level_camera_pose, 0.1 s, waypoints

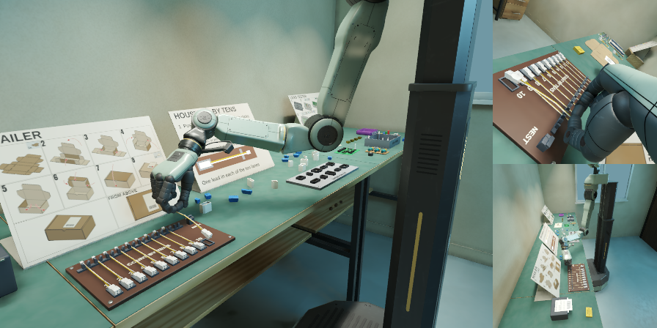R -190 330 750, -11 98 -16, -50 -19 -85, 0, tips 25 49 128, 25 64 130, 8 54 76, -14 51 68. Base. Camera 1157, 0 26 96, 100 2 0
R452582437489598484450481415000t500500500i500500500m500500500r500500500 B500500500

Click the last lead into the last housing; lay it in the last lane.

R451584437488598485454481413000t500510494i502491495m500499501r500499501
